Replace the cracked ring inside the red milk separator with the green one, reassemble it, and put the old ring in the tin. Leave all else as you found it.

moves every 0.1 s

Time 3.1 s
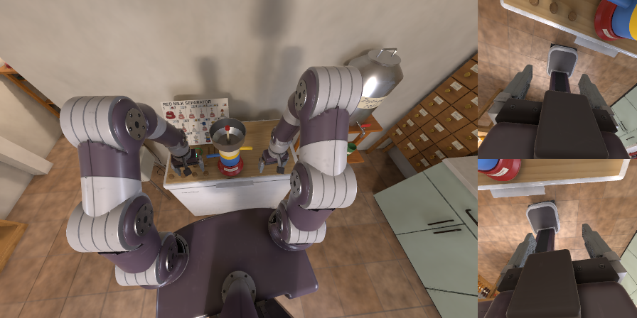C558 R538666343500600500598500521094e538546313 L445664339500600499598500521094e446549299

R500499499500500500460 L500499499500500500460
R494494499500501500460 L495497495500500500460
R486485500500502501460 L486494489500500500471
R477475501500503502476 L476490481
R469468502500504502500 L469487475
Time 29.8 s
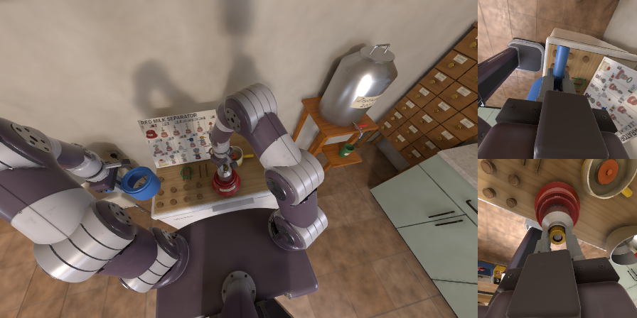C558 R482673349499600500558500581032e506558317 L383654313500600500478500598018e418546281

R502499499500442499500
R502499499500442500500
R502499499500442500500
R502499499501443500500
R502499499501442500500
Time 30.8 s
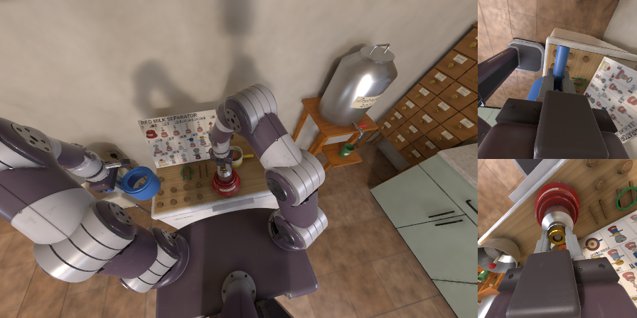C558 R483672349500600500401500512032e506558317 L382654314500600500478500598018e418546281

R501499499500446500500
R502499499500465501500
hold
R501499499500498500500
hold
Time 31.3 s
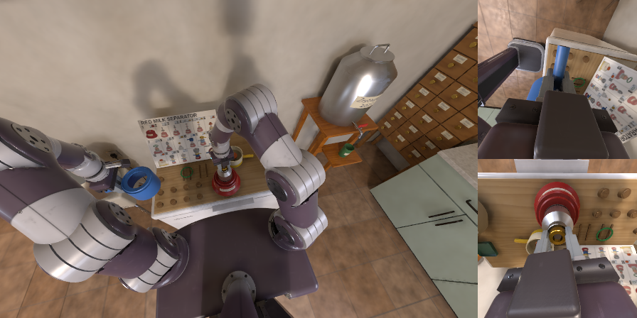C558 R483672349500600501408500461032e506558317 L382654314500600500478500598018e418546281

hold
R501499499500500501510
hold
R502500499500504500500
R502500499500523500500
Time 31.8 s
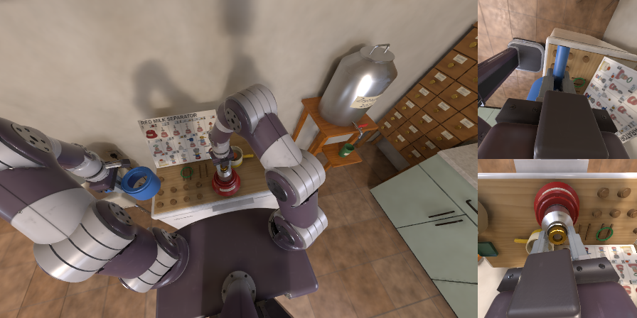C558 R482672349500600501407500463042e506558317 L382654314500600500478500598018e418546281

R501499499500544500500
R501499499500555500500
R501499499500558500500
R502499500500557500500
R502499500500557500500
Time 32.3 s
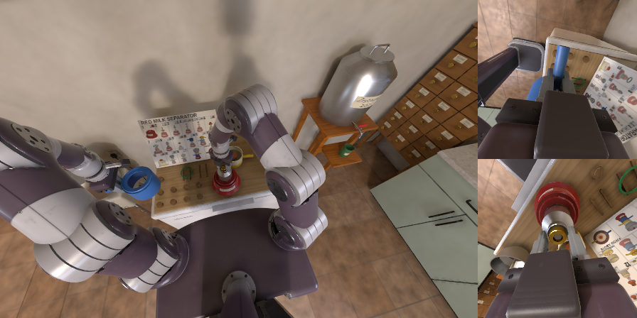C558 R482672349500600501414499551042e506558317 L382654314500600500478500598018e418546281

R501500499500557500500
R501500499500557500500
R501499499500557500500
R501499499500557500500
R501499499500557500500
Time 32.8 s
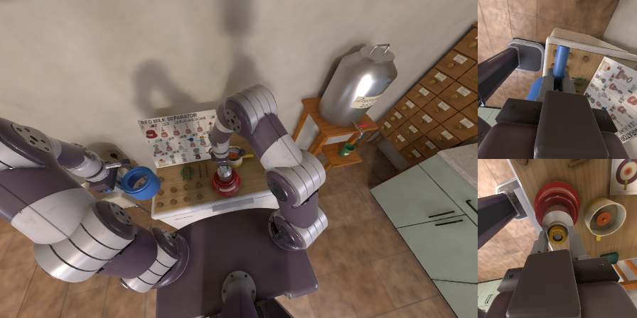C558 R482673349500600501501499600042e506558317 L382654314500600500478500598018e418546281

R501499499500557500500e498498503 Le500501500
R501499499500557500500
R502500499500557500500
R502499500500557500500
R501499500500557501500
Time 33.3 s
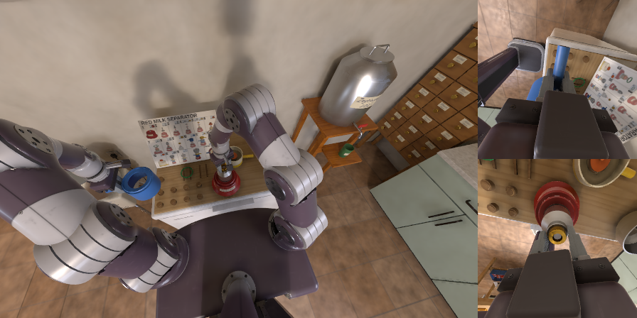C558 R483673349500600500586500550042e505558317 L382655314500600500478500598018e418547281

R501499499500557501500
R501499499500557500500
R502499499500558500500
R501499499500557500500
R501499499500558500500
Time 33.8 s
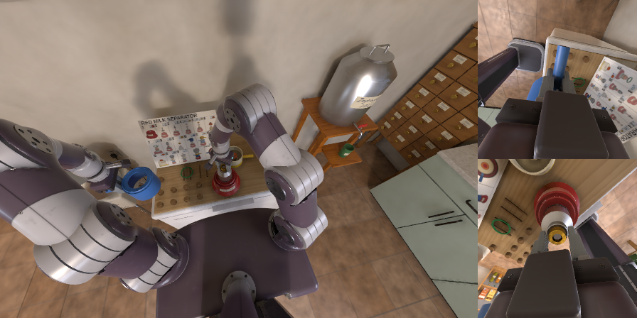C558 R483673349500600500587500452042e505558317 L382655314500600500478500598018e418547281

R501499499500557500500
R502500499500557500500
R502499499500557500500
R501499499500558500500
R501499499500557500500
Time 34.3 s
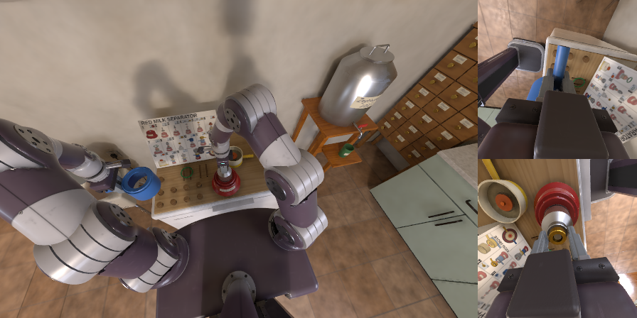C558 R483673349500600500503500400042e506558317 L382655314500600500478500598018e418547281

R501499499501557500500
R501499499501553500500
R501499499500534500500
R501499499500514500500
hold
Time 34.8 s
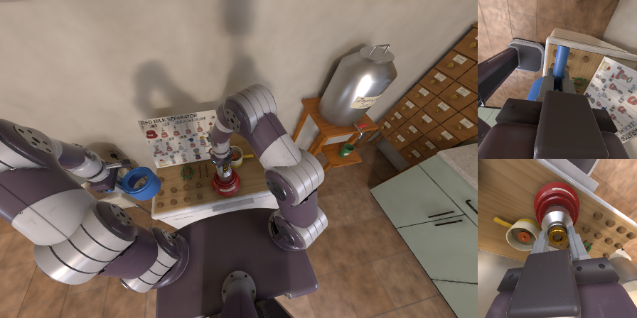C558 R482673349500600500436500423042e505558317 L382655314500600500478500598018e418547281

hold
R502500499500499500460
R502500499500500500460
R502500499500500500490
R502499499500500500490
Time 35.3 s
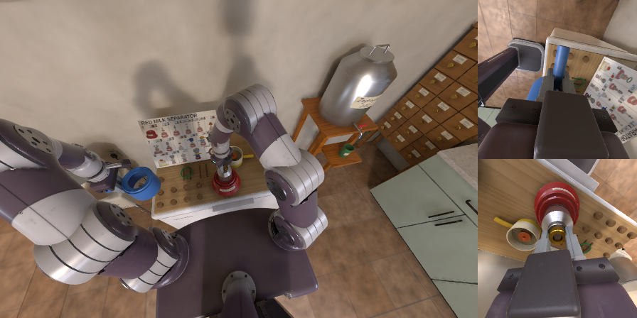C558 R482673349500600500436500423033e506558317 L382655314500600500478500598018e418547281

R501499499500496500490
R501499499500477500500
R501499499500456500500
R502499499500445500500
R501499499500443500500
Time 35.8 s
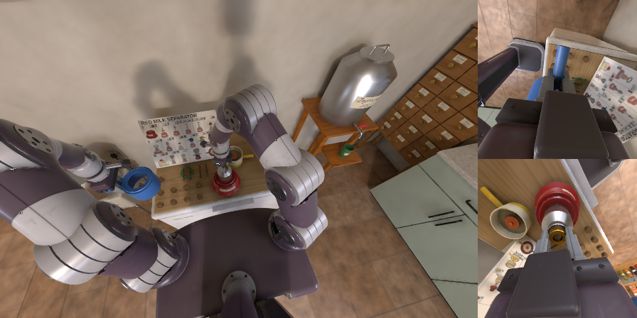C558 R482673349500600500483500402033e505558317 L382655314500600500478500598018e418547281

R501499499500442500500
R501499499500442500500
R502499499500443501500
R502499499500442501500
R501499499500443500500
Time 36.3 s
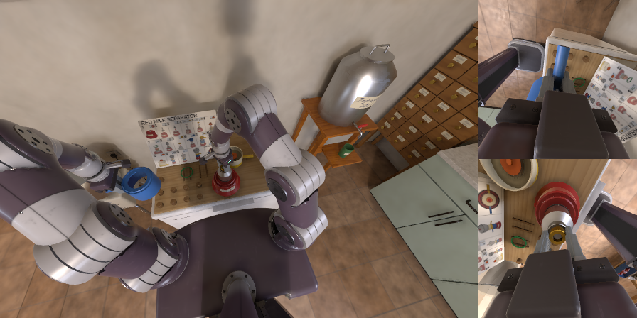C558 R483673349499600501577501436033e506558317 L382655314500600500478500598018e418547281

R501499499500443500500
R501499499500442500500
R502499499500443500500
R501499499500443500500
R501499499500443500500
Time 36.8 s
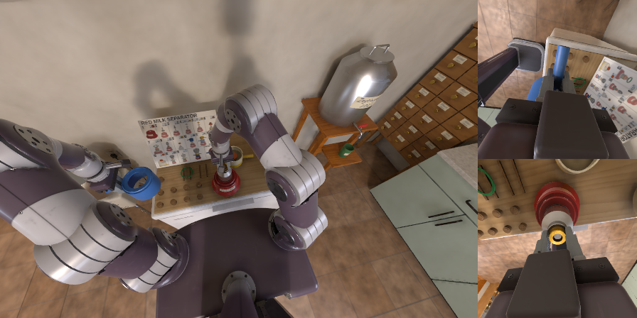C558 R482673349500600501594500533032e506558317 L382655314500600500478500598018e418547281

R502499499500442500500
R502499499500442500500
R502499499500442500500
R501499499500442500500
R502499499500442500500
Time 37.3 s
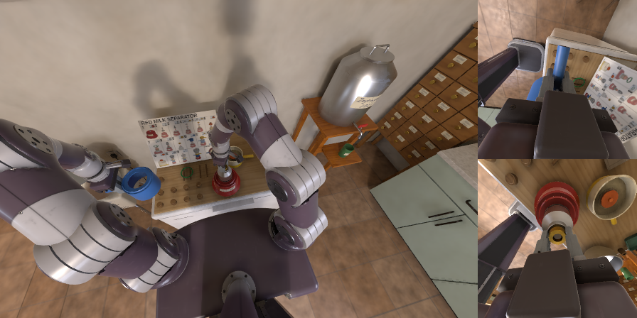C558 R483673349500600501519500598032e506558317 L382655314500600500478500598018e418547281

R502499499500443500500
R502499499500443500500
R501499499500442500500
R502499499500443500500
R502499499500442500500
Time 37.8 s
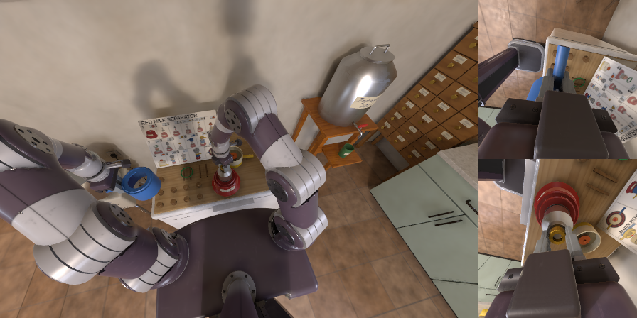C558 R482673349500600501425499566032e506558316 L382655314500600500478500598018e418547281

R502499499500442500500
R501499499500442500500
R502499499500442500500
R502499499500446500500
R502499499500466500500
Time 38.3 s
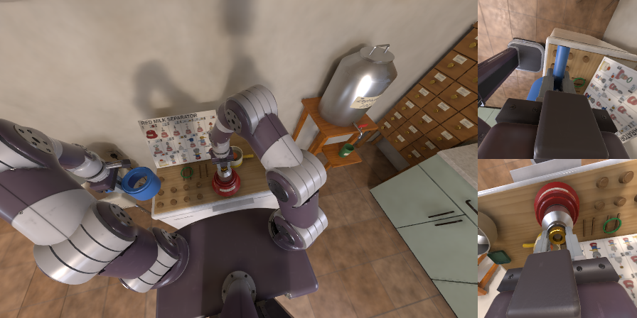C558 R482673349499600500404500471032e506558316 L382655314500600500478500598018e418547281

R501499499500486500500
hold
hold
R502499499500500500510
hold
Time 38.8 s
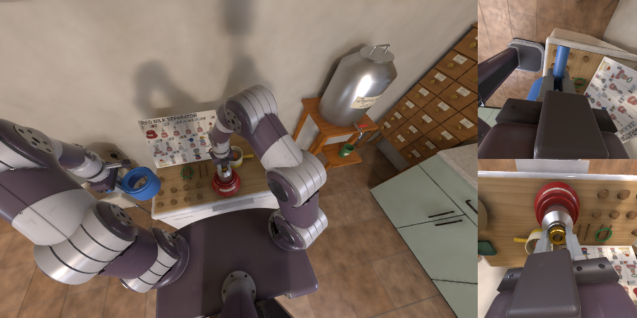C558 R482673349500600501409500459038e506558316 L382655314500600500478500598018e418547281

hold
hold
R501500499500504500500
R501500499500523500500
R501499499500544500500
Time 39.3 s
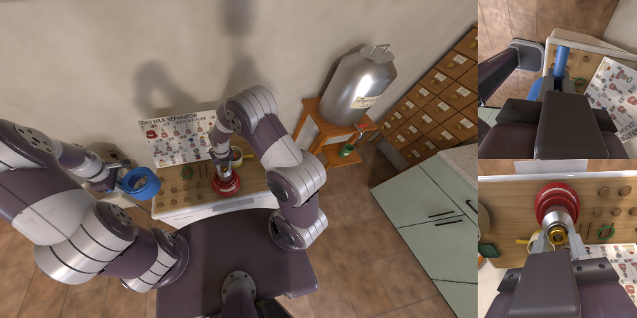C558 R482673349500600500404500471042e506558316 L382655314500600500478500598018e418547281

R501499499500556500500
R501499499500558500500
R501499499500558500500
R502499499500557500500
R502500499500558500500
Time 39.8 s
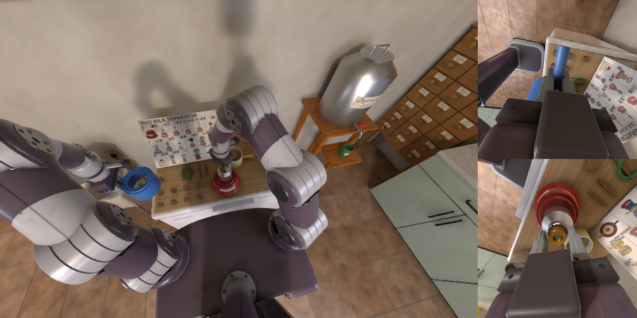C558 R482673349500600500425499567042e506558316 L382655314500600500478500598018e418547281

R501500500500558500500
R501499500500557500500
R501499499500557500500
R502499499500558500500
R501499499500558500500
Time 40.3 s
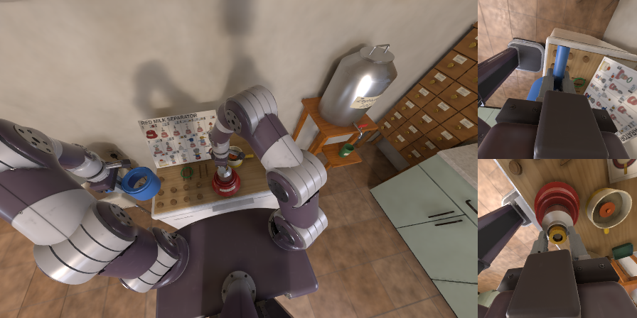C558 R482673349500600501520499598042e506558316 L382655314500600500478500598018e418547281

R501499499500558500500
R501499499499557500500
R502499499499557500500
R502499499500557500500
R501500499500558500500
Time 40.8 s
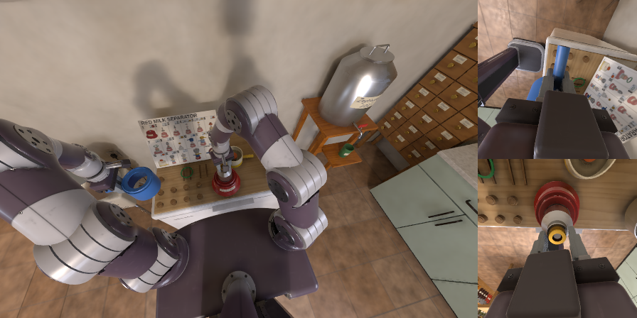C558 R483673349500600500595500533042e506559316 L382655314500600500478500598018e418547281

R501499499500558500500
R501499499500558500500
R501499499500558500500
R501499499500558500500
R502499499500557500500
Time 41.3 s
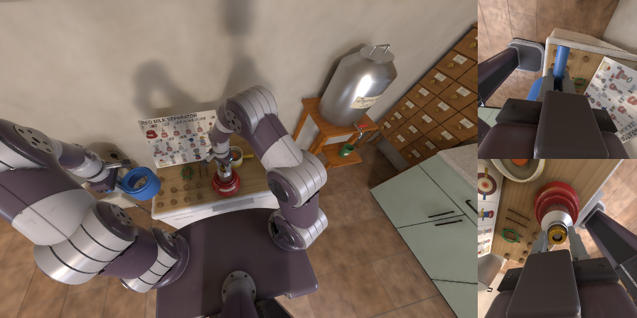C558 R482673349500600500581500442042e506559316 L382655314500600500478500598018e418547281

R501499499501557500500
R501500499501557500500
R501499499500557500500
R502499500500558500500
R501499500500558500500
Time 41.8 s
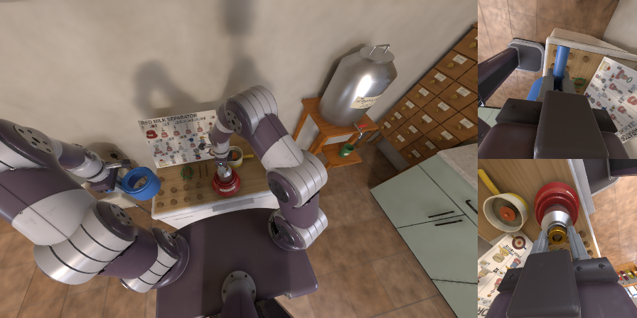C558 R483673349500600500481500402042e506559316 L382655314500600500478500598018e418547281

R501500499500553500500
R501499499500535500500
hold
hold
hold
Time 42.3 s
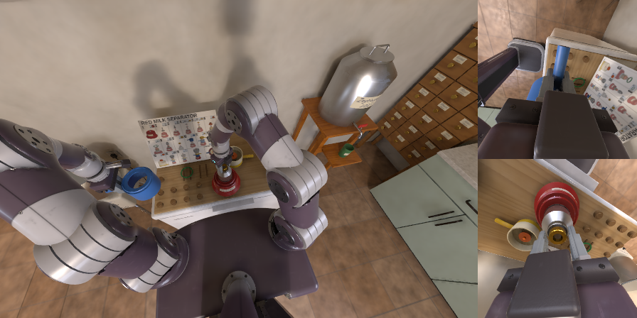C558 R482673349500600500435500424042e506559316 L382655314500600500478500598018e418547281

R502500499500500500460
R502500499500500500460
R501499499500500500490
R501499499500500500490
R501499499500487500490
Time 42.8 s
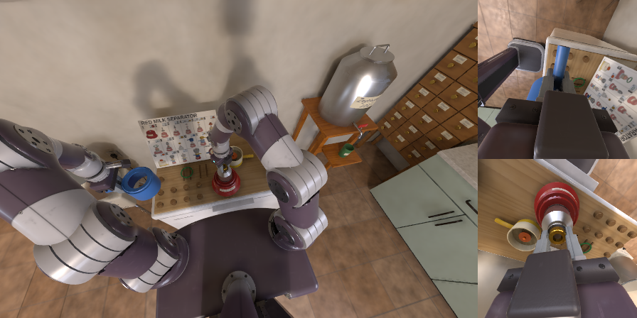C558 R482673349500600500436500423033e506559316 L382655314500600500478500598018e418547281

R502499499500465500500
R502499499500449500500
R501499499500443501500
R501499499500443501500e498498503 Le500501500
R501499499500442500500
